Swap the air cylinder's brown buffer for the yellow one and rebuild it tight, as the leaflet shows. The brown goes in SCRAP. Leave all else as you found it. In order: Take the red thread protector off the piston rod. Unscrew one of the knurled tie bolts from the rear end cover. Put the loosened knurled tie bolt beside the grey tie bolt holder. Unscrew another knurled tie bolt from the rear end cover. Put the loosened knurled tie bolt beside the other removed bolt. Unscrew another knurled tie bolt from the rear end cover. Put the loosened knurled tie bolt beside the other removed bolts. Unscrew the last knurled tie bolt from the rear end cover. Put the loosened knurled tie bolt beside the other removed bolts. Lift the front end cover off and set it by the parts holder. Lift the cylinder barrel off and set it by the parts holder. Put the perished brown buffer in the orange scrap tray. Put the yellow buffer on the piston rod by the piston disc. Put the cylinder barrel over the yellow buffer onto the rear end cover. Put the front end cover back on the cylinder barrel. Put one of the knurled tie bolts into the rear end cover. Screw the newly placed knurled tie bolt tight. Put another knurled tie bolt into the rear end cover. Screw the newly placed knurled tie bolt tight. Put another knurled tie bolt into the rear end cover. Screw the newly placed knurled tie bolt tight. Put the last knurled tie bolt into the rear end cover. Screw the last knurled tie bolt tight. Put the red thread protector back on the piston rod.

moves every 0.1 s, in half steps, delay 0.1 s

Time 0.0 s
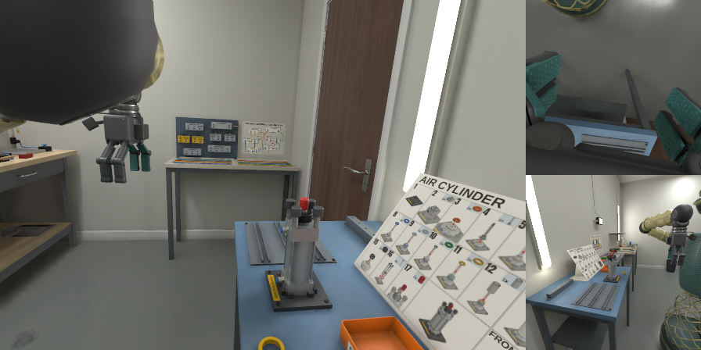C513 R419539395500600500498500600112e468488286

hold
R500496500
R500488500e500490500
R500478500e500478500
R500468500e500466500
R498460499e500460500
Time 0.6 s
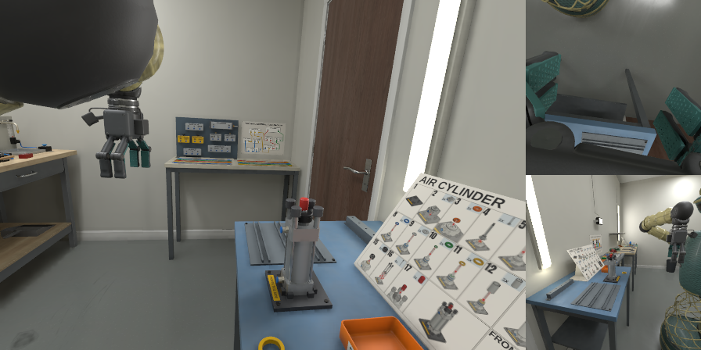C513 R419535395500600500498500600112e468486286

R498452499e498456499
R500454500e498458499
R500456500e499458502
R500458500e500458500
R500458500e500458500
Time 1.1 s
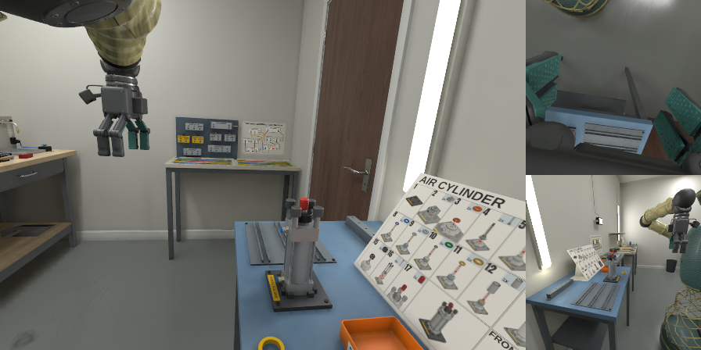C513 R419523395500600500498500600112e468474286

R500460500e500460500
R500460500e500460500
R500460500e500462500
R500460500e500462500
R499464502e500462500
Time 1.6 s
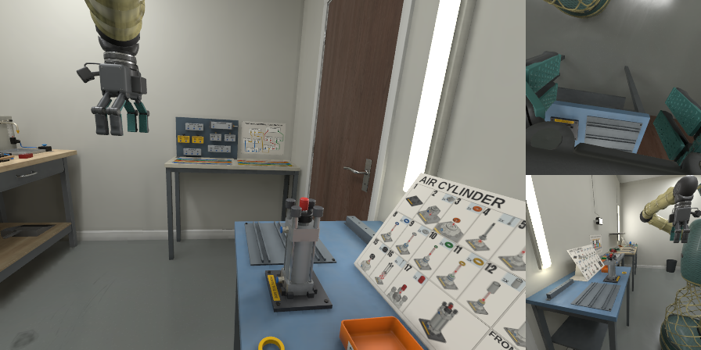C513 R419511395500600500498500600112e468463286

R499466502e502462501
R500458500e500458500
R498456499e500458500
R498458499e500460500
R500464500e500462500
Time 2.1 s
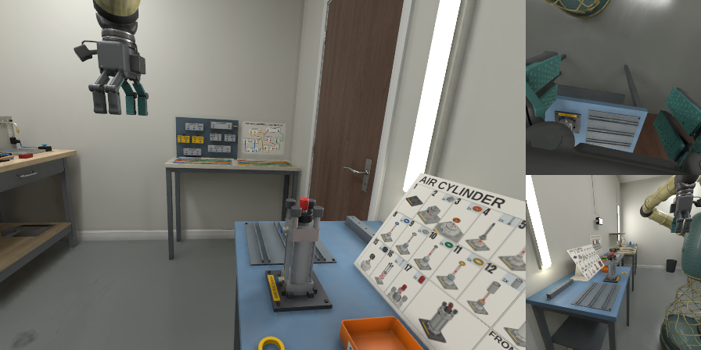C513 R418500395500600500498500600112e468452286

R500464500e500462500
R500460500e500460500
R500458500e500460500
R500462500e500462500
R500470500e502466501
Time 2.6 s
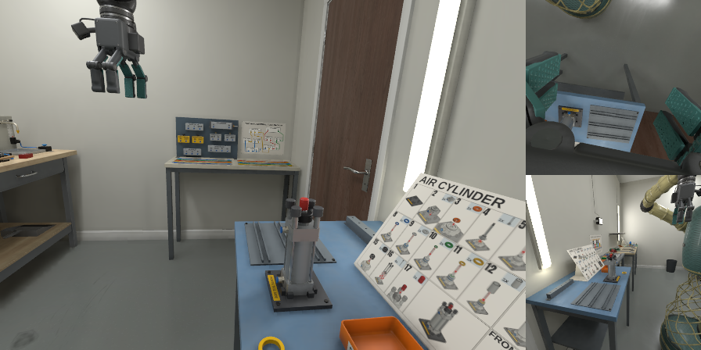C513 R419490395500600500498500600112e468441286

R500480500e503472500
R500490500e502484501
hold
hold
hold
B500500502
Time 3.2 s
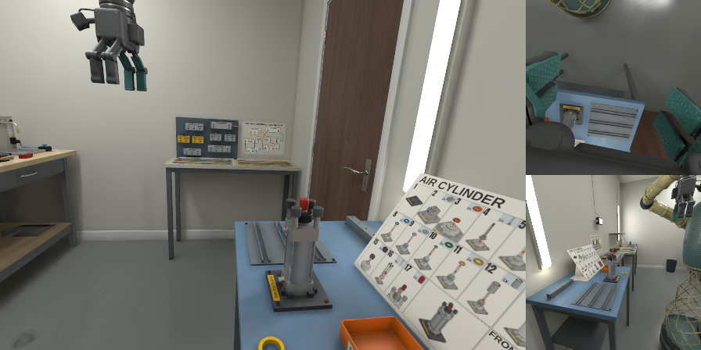C513 R419486395500600500498500600112e468435286

B500500508
B500500515
B500500522
R499500502 B500500529
B500500537
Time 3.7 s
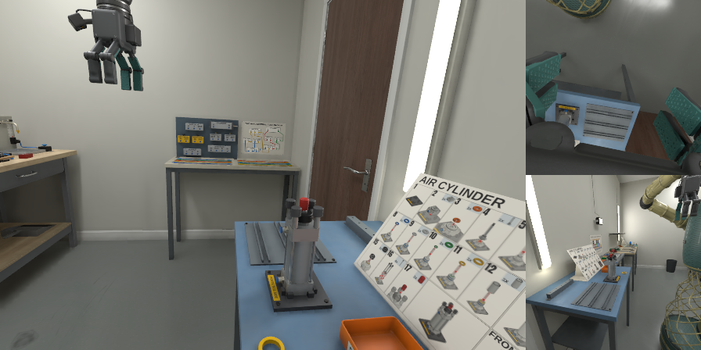C513 R415486398500600500494500600112e469435292

R497498500 B500500543
B500500549
R499500502 B500500554
R499500502 B500500559
B500500563
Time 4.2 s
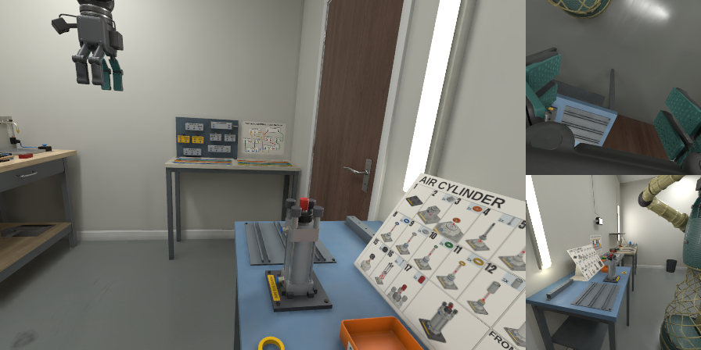C513 R397486409500600500477500597112e468435314

B500500569
B500500573
B500500576
B500500578
B500500580
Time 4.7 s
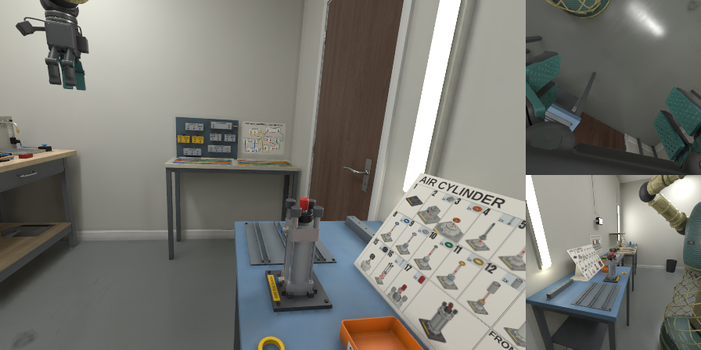C513 R366486421500600500452500588112e460435348

R498500499 B500500583
B500500582
B500500583
B500500583
B500500582
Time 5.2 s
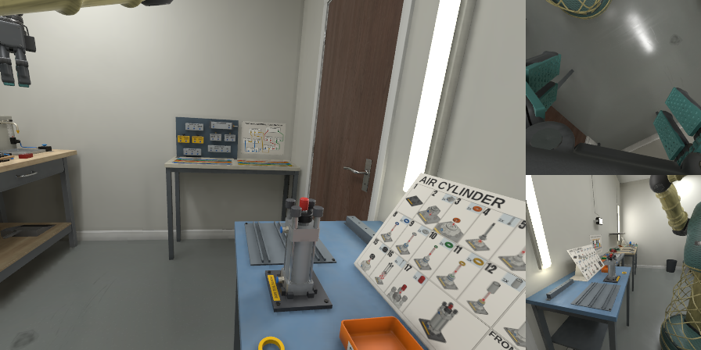C513 R323486422500600500425500567112e434435389

B500500580
B500500578
B500500576
B500500572
B500500569
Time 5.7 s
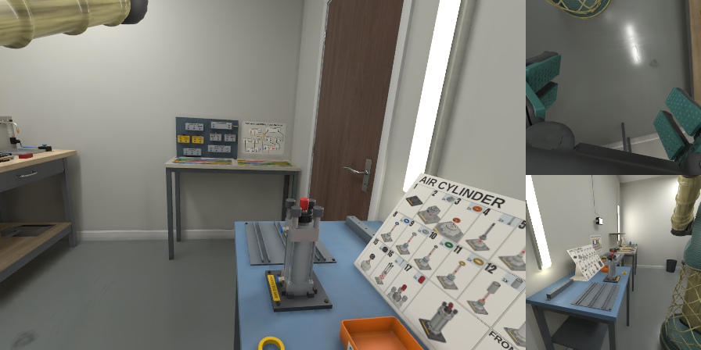C513 R288486412500600500409500541112e404435413

B500500563
B500500558
B500500553
B500500547
R502498501 B500500541
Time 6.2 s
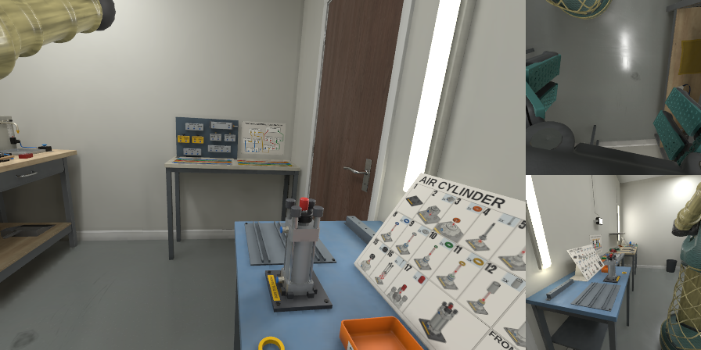C513 R264486397500600500402500520112e378435424

B500500535
B500500528
B500500521
B500500515
R503500500 B500500508
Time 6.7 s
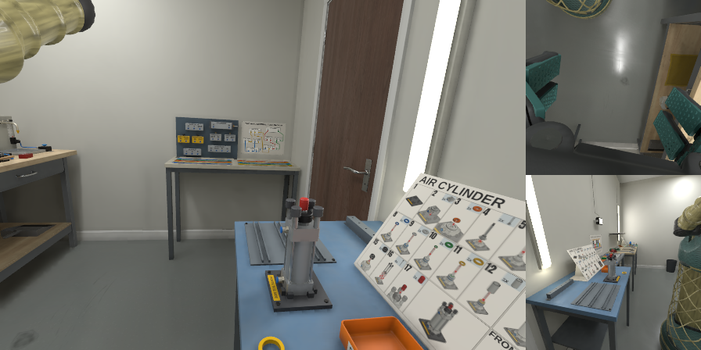C513 R254486389500600501400500509112e368435427

B502500502
R502500501 B507500499
B514500499
B522500500
B529500500
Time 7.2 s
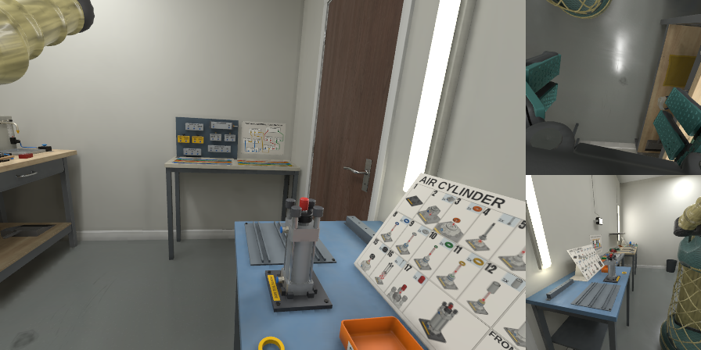C513 R254486392500600501400500508112e366435433

B535500500
B541500500
B547500500
B552500500
B557500500
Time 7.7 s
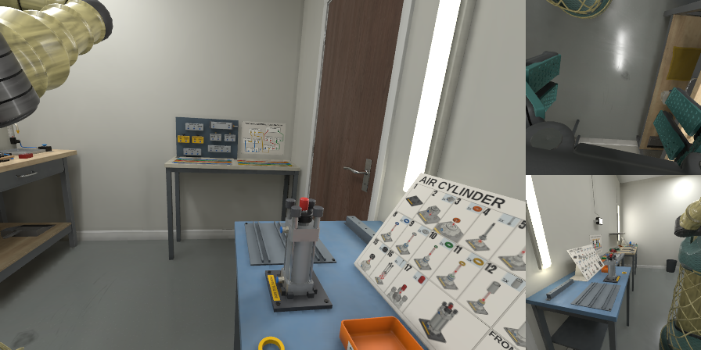C513 R255486414500600501400500508112e368435457

B561500500
B564500500
B567500500
B568500500
B570500500
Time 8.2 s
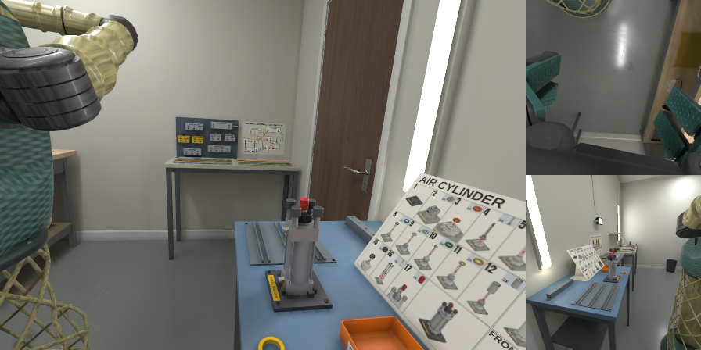C513 R257486445500600501400500508112e370435484

B570500500
B569500500
B567500500
B565500500
B563500500
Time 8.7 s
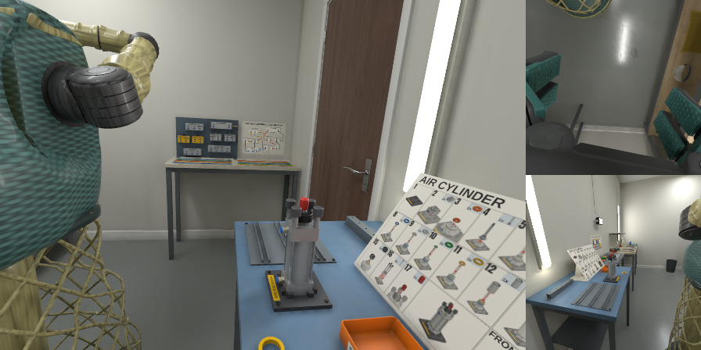C513 R260486483500600500400500508112e373435522

B560500500
B555500500
B550500500
B545500500
B539500500
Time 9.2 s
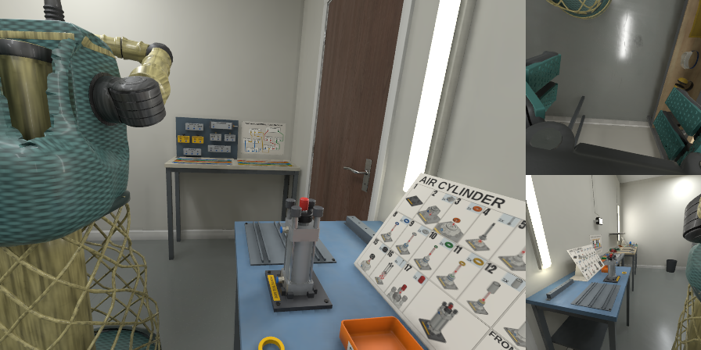C513 R262486515500600500400500508112e375435554

B532500500
B526500500
B519500500
B512500500
hold
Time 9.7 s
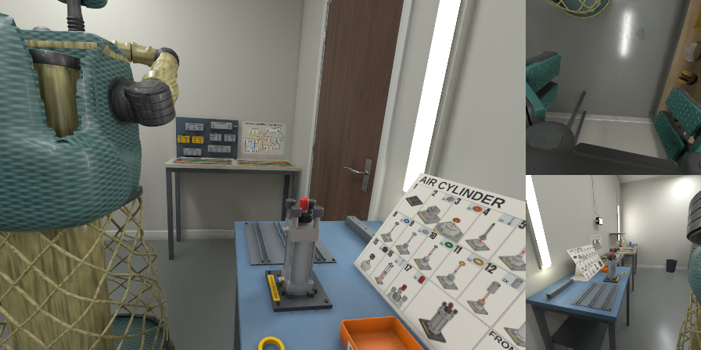C513 R264486532500600500400500508112e377435570

B500500496
B499500489
B500500481
B500500474
R503500502 B500500466
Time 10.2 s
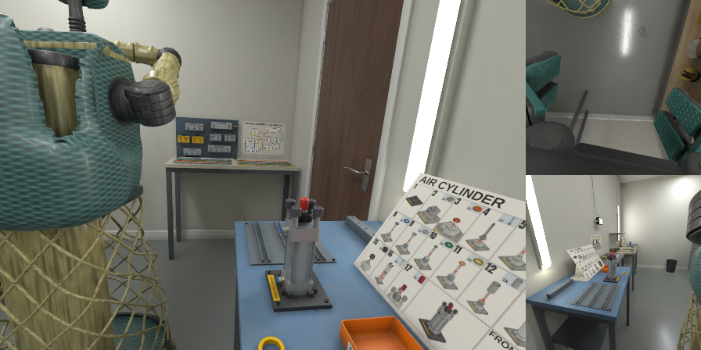C513 R267486536500600501401500512112e383435570

B500500459
B500500453
B500500447
B500500441
R502500501 B500500435
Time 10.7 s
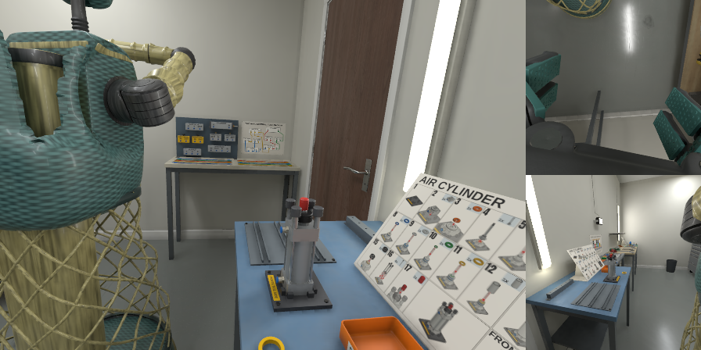C513 R285486549500600500404500529112e406435562

B500500431
B500500427
B500500424
B500500421
B500500419
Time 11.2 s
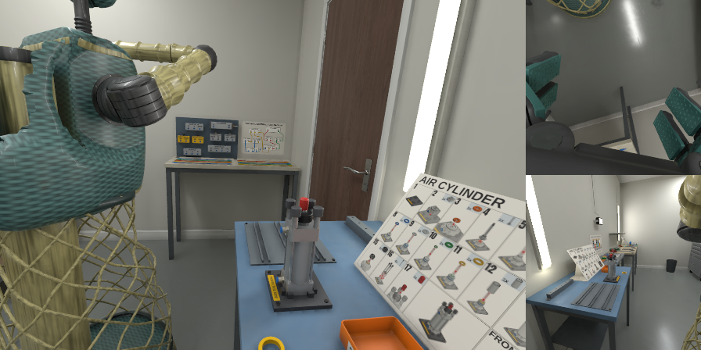C513 R312486562500600500414500551112e431435547

B500500418
B500499418
B500499418
B500499419
B500499420
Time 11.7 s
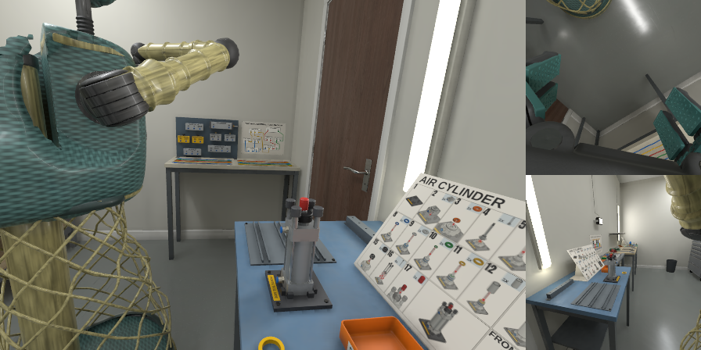C513 R351486568500600500434500576112e458435517

B500499422
B500499426
B500499429
B500499434
B500499439
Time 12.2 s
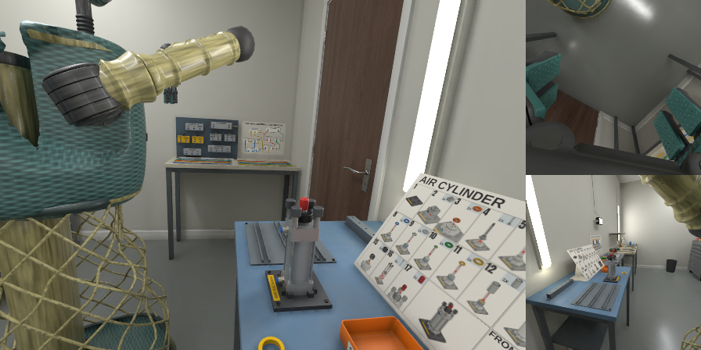C513 R386486563500600500459500591112e475435483

B499499445
B499499450
B500499456
B500499463
R499500502 B500499472
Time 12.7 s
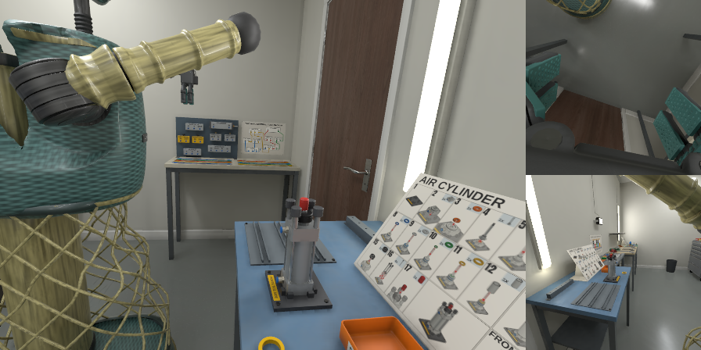C513 R411486552500600500480500598112e480435453

B500499479
B499499486
R499500502
hold
hold
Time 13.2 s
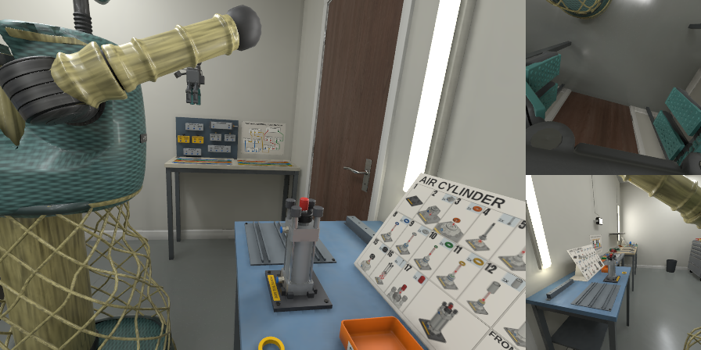C513 R416486549500600500485500599112e480435448

hold
hold
R509500482 B500500500
R523502462
R537504437
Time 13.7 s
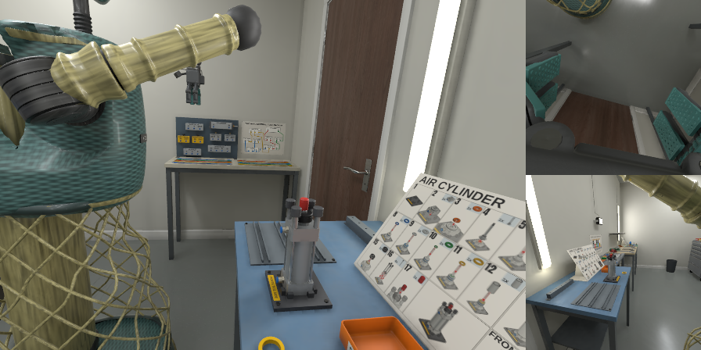C513 R417486548501600500485500599112e480435446

R548506420500500500497
R552506411
R553506407
R554506405
R556506407
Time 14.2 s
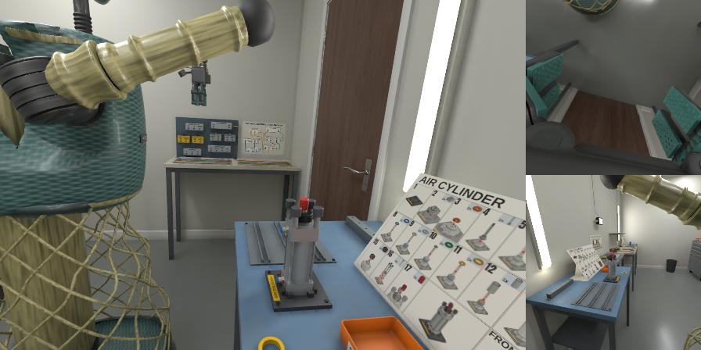C513 R429488526501600501485499599109e491438423

R556506407
R556506407497500500496e521526392
R555506408e518528390
R556506407e511528389
R556504407e505528390
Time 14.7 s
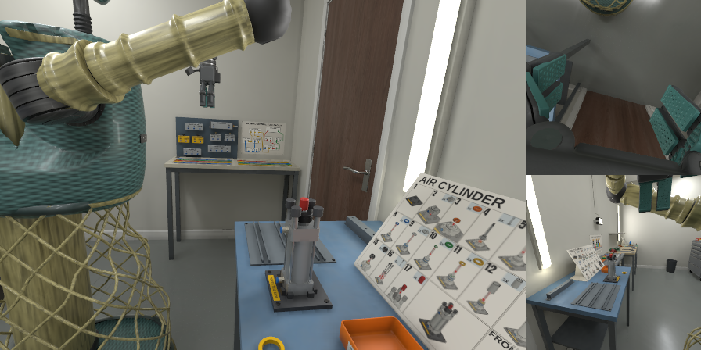C513 R444490500500600501485499599105e497445393

R554506405e500530388
R555506408e494530388
R555506408498502499496e487530388
R555506408e481532388
R555506408498500499497e476532392
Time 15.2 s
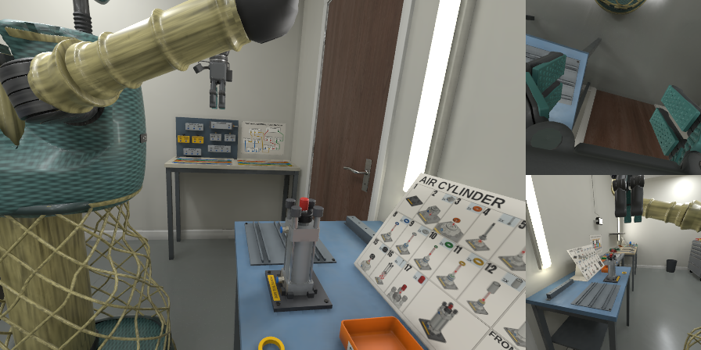C513 R459491475500600501486499599103e496453362

R555506408e462512386
R555506408e450496386
R553504407e449508394
R553504407499500502497
R556506407
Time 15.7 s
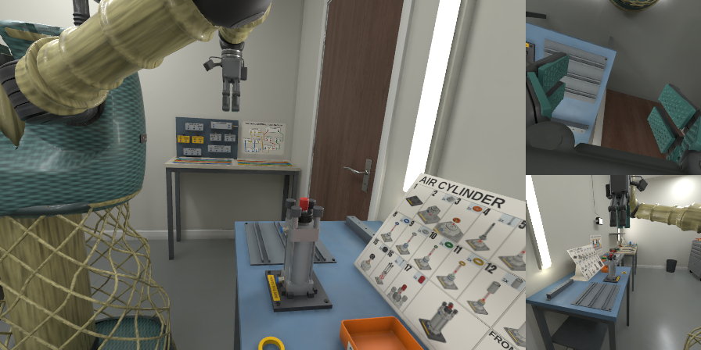C513 R474493449501600501486499599100e486458331

R557506408
R553506410e439504419
R553506410e437502422
R555504408e442518431
R555506408498500499496e449528442
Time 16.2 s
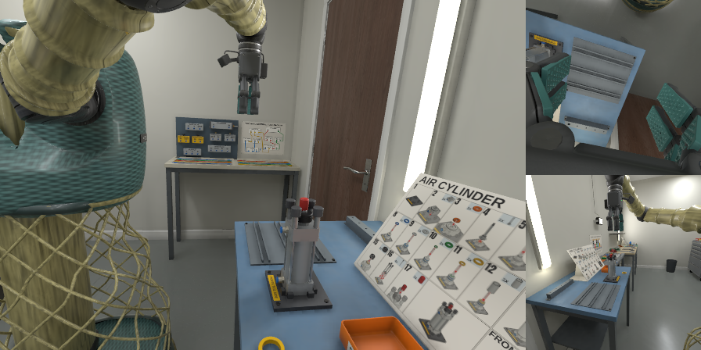C513 R491495420499600501486499599097e467465304

R557506408e451528446
R556506409498502499497e451526449
R553506410e453524456
R553504410e455522460
R556504409e459520465
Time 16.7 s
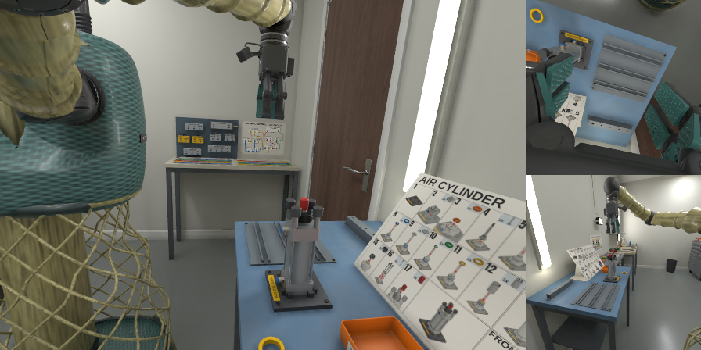C513 R504497397499600501486499599093e456471292

R557506408498500499497e462518470
R555506411e467520474
R549508419
R533524445
R517536475
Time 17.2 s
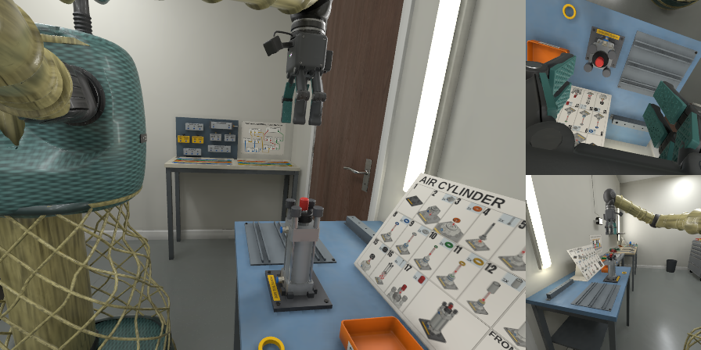C513 R520500370499600501486499599090e445477283

R508528493
R503512502
R499506504
R498504503
R499502502
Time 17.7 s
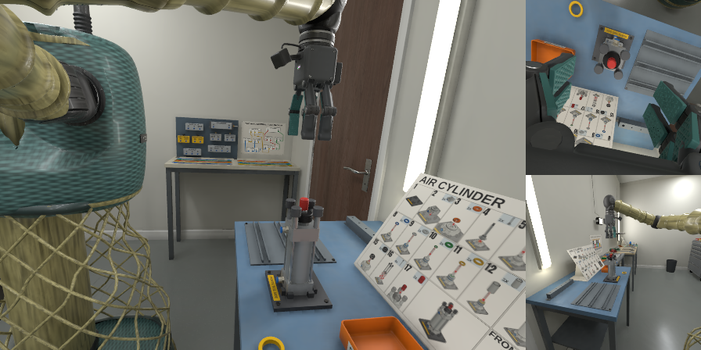C513 R521505368500600500486500599090e444478283

hold
hold
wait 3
R500498503
hold
hold
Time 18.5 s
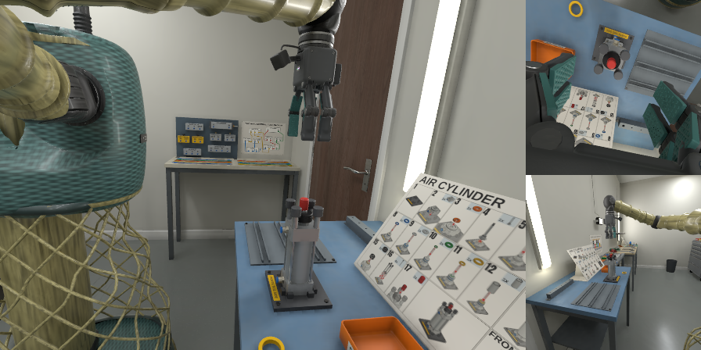C513 R521506368500600500486500599090e444478283

hold
R500518503500500500490
R502540501500500500467
R504564501
R507580501500500500461
R507584501
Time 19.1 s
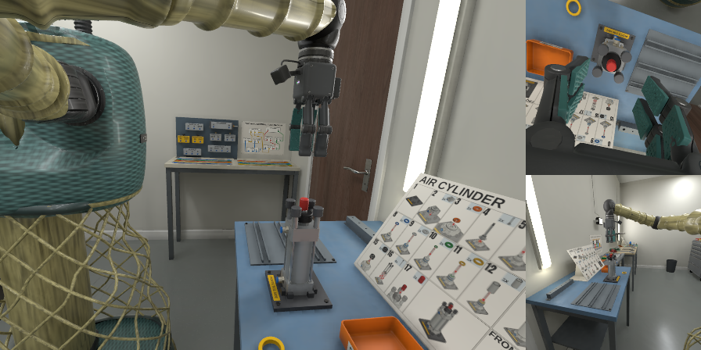C513 R522514369500600500486500599056e443480282

R504578501501500498492
R502564501e497524498
R502548501
R502536501
R499522502
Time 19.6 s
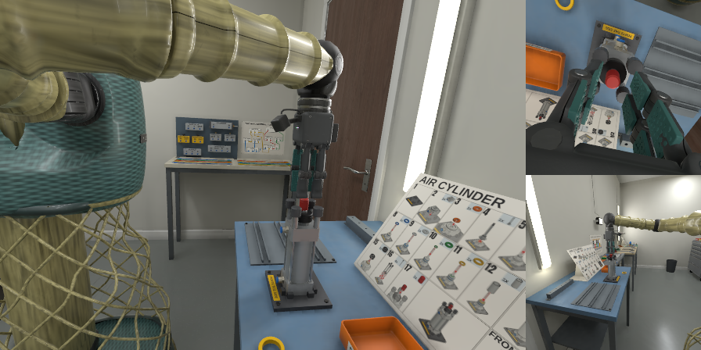C513 R523534368500600500486500599036e442487281

R499510502
hold
R499498502
R499498502500500500471
hold
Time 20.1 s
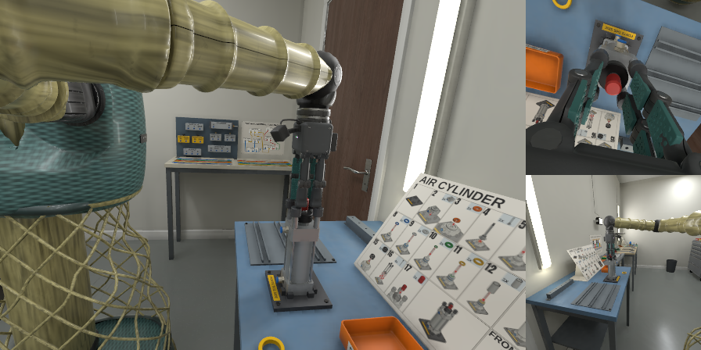C513 R523537368500600500486500599036e442487281

hold
hold
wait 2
R499496502
R499488502
R500474503
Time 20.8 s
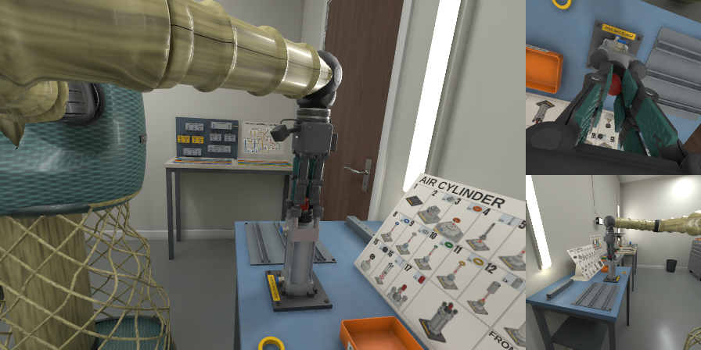C513 R523537368500600501486500599014e442487281

R500460503
R499450502
R499448502
R499458502
hold
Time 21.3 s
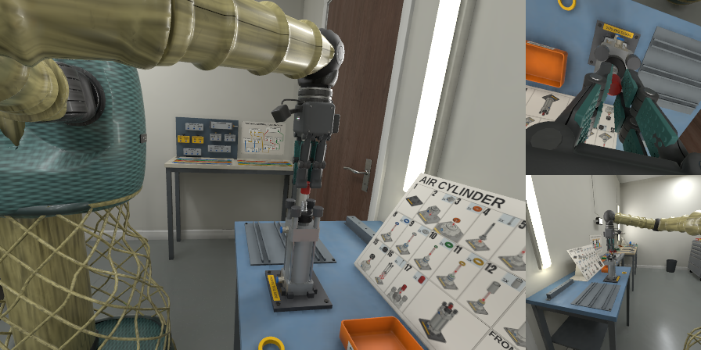C513 R523526368501600501486499599014e442484281

hold
hold
hold
R505500522
R514500544
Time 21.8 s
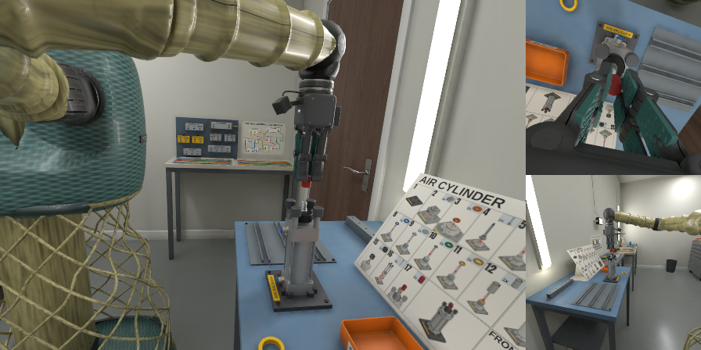C513 R523524368500600501486499599014e443483281

R524500567e556498536
R530500588
R532506599
R533516600
R529542586
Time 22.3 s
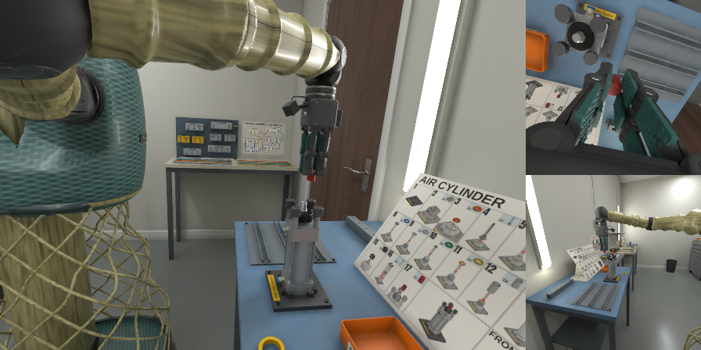C513 R530525387500600500486500599014e458481293

R524568567e546526542
R513590538
R505602517
R500606503
R498608499e501542498
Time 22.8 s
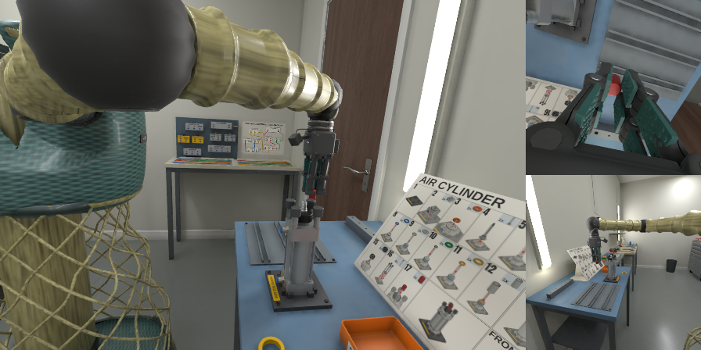C513 R536544403500600500486500599014e470487303

R498608499
R497606500
R499596502e502540504
R499582502e500540503
R499560502
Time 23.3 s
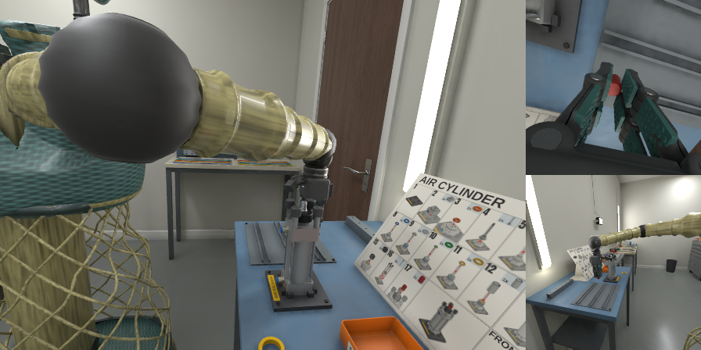C513 R536573403500600500486500599014e471498304

R499538502
R500524500
R500518500
R499510502
hold
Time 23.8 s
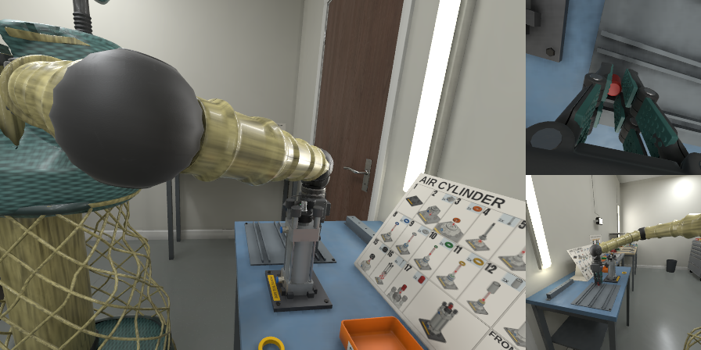C513 R536584402500600500486500599014e471502305

hold
R498502499500500500518
hold
hold
hold
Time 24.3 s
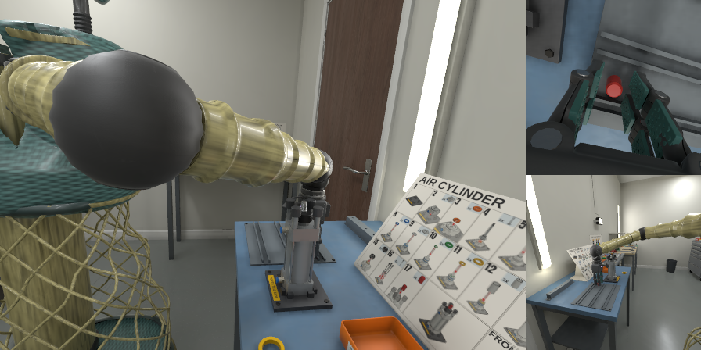C513 R535585402500600500486500599032e471503304

R499488502
R499468502
R500440503
R502414501e498470496
R499398502e497466495
